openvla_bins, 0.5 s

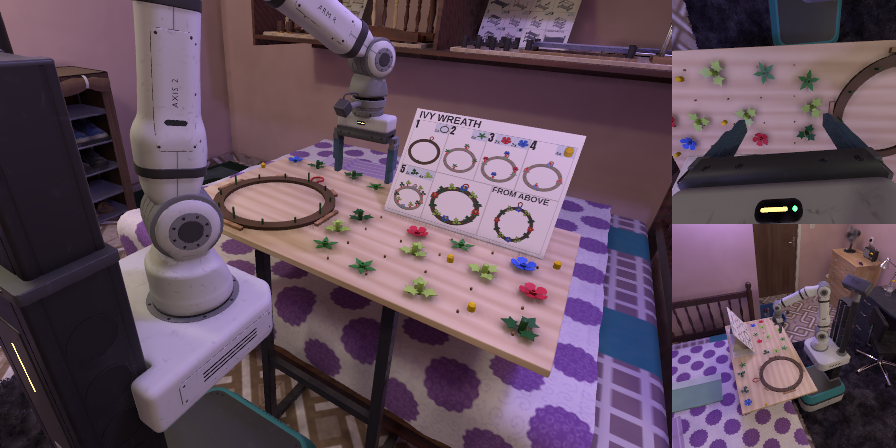R 57 -113 830, -4 88 47, -86 -28 44, 110. Base. Camera 506, 4 -88 -47

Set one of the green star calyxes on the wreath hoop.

128 128 128 128 128 128 255 134 129 123
